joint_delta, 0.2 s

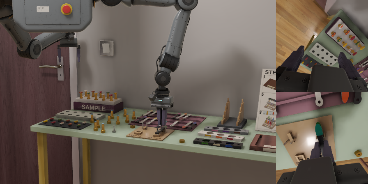R joints -4 91 -95 114 10 -23 116, -7 -475 52, -1 0 -100, -50 -87 1, 12. L joints 34 -16 -30 76 12 -114 22, 533 -44 283, 0 0 -100, 0 -100 0, 94. Torso joints 669. Base. Camera -1977 -113 582, 97 -12 -19, -13 -99 0

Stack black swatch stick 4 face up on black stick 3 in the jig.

R500492501492499499501496 B500500500
